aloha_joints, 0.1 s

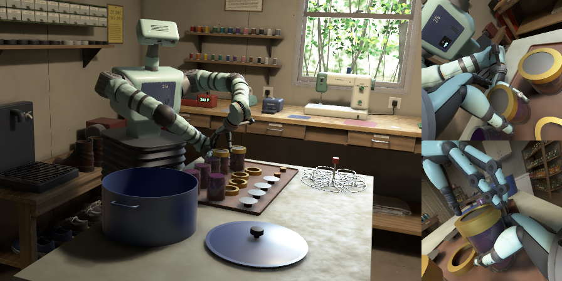R joints 86 -1 -107 77 80 -143 -92, 503 61 44, 91 23 -34, 24 -97 0, 57, tips 13 2 105, 20 71 105, 5 73 105. L joints 103 25 -102 53 -80 120 7, 495 60 119, 0 1 -100, 99 11 0, 81, tips 13 10 103, 20 -89 104, 5 -89 105. Torso joints 239. Base. Camera 1834 -1163 571, -74 64 -23, 65 76 5
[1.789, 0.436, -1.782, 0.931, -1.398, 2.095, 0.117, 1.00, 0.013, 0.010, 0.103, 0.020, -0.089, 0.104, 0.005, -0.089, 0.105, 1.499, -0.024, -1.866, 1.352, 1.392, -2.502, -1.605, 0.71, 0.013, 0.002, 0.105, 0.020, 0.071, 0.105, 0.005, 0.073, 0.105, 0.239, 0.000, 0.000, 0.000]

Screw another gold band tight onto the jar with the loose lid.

[1.726, 0.545, -1.668, 1.036, -1.303, 1.904, 0.493, 1.00, 0.013, 0.011, 0.103, 0.020, -0.089, 0.104, 0.005, -0.090, 0.105, 1.499, -0.023, -1.867, 1.353, 1.390, -2.500, -1.607, 0.53, 0.013, 0.022, 0.105, 0.019, 0.057, 0.104, 0.005, 0.059, 0.103, 0.239, 0.000, 0.000, 0.000]
